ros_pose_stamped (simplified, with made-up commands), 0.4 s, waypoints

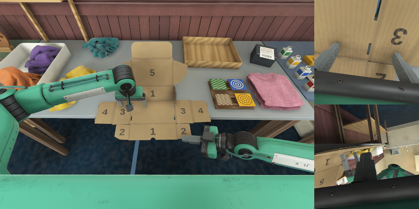R 355 -116 787, 27 87 -41, -95 30 0, 0. L 538 119 784, 18 0 -98, 0 100 0, 100. Base. Head 0 54. Camera 128 -1 1342, 59 0 -81, 0 -100 0
right_pose: {position: {x: 0.3547, y: -0.1158, z: 0.7870}, orientation: {x: -0.496, y: 0.676, z: 0.324, w: 0.438}}
right_gripper: {position: 0.0000}
left_pose: {position: {x: 0.5380, y: 0.1188, z: 0.7837}, orientation: {x: -0.002, y: 0.996, z: 0.001, w: 0.088}}
left_gripper: {position: 0.1000}
base: {forward: 0.0000, left: 0.0000, turn_left: 0.000}
head: {pan: 0.001, tilt: 0.941}

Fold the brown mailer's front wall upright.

right_pose: {position: {x: 0.3437, y: -0.1010, z: 0.7359}, orientation: {x: -0.471, y: 0.685, z: 0.317, w: 0.456}}
left_pose: {position: {x: 0.5393, y: 0.1183, z: 0.7728}, orientation: {x: -0.006, y: 0.998, z: 0.002, w: 0.060}}
base: {forward: 0.0002, left: -0.0002, turn_left: 0.000}
